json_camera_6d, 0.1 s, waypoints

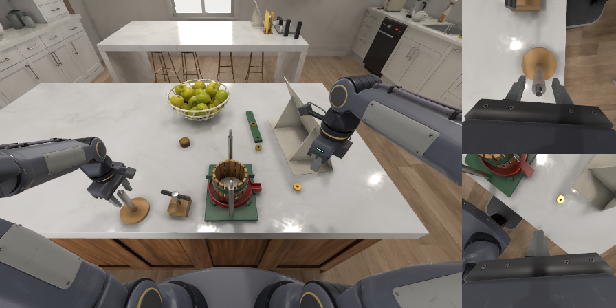R 241 35 525, -1 68 73, 70 -52 49, 0. L -372 144 635, 0 68 74, -19 72 -67, 52. Base. Head 0 47. Camera 682, 0 -68 -73
{"right": {"position": [0.241, 0.035, 0.525], "rotation": [-0.714, -0.516, 0.473, 0.700, -0.517, 0.493], "gripper": 0.000}, "left": {"position": [-0.372, 0.144, 0.635], "rotation": [0.981, 0.145, -0.127, -0.193, 0.721, -0.665], "gripper": 0.052}, "base": [0.000, 0.000, 0.000], "head": [-0.001, 0.821]}

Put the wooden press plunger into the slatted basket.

{"right": {"position": [0.241, 0.035, 0.525], "rotation": [-0.714, -0.516, 0.473, 0.700, -0.517, 0.493], "gripper": 0.000}, "left": {"position": [-0.372, 0.144, 0.634], "rotation": [0.981, 0.139, -0.134, -0.193, 0.717, -0.669], "gripper": 0.012}, "base": [0.000, 0.000, 0.000], "head": [-0.016, 0.821]}
